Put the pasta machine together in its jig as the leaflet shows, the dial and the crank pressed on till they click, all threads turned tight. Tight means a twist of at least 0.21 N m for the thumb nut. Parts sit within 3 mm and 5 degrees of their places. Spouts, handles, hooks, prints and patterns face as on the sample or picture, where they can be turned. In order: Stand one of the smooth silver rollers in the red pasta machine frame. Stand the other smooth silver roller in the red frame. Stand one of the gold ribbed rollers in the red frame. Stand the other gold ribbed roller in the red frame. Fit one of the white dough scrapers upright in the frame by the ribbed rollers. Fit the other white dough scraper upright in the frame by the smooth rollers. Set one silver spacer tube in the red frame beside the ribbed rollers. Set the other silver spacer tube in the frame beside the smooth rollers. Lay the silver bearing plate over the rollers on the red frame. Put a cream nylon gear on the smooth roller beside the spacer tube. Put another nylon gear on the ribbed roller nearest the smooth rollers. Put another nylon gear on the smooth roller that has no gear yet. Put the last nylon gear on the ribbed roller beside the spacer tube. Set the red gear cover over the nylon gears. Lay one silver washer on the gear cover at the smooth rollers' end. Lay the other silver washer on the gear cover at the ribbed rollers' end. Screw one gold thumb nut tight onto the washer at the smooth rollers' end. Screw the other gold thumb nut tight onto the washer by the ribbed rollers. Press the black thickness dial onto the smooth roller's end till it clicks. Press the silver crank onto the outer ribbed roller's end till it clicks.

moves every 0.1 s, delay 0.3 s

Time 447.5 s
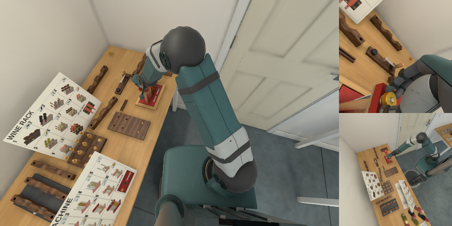C564 R462682384515596523419499558019t516527624i524560627m506561624e508558317 E504564

R503503501492512506500i496480492
R503503502491515507500i494483493m500486494
R503503502491516508500
R503503501492516509500
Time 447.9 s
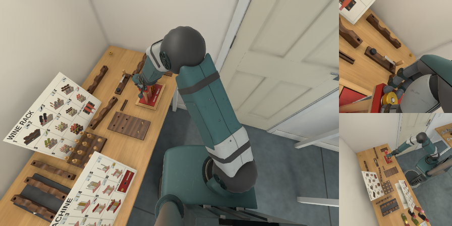C564 R462682384512598515426499567016t514528624i528556625m505561624e508558317 E504564

R502502501492517509500
R502502501493517510500t509529489i492483493
R503502501494517510500
R503502501494516510500
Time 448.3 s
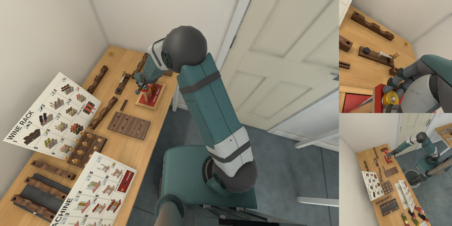C564 R462682384502600502442499582015t511529623i528556626m505562624e509559318 E504564

R504503501494516510500t512529489i496480491m501484493
R504503501495515510500
R504503500497512508500t514529489m500484493
R502502500498507505500
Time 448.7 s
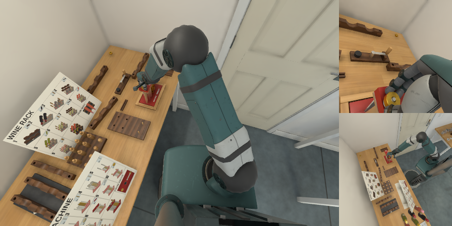C564 R462682384488599496461499592016t509529623i524557626m505562624e510559318 E504564

hold
R501502500499502501500t515529489
hold
Rt516529488i493481491
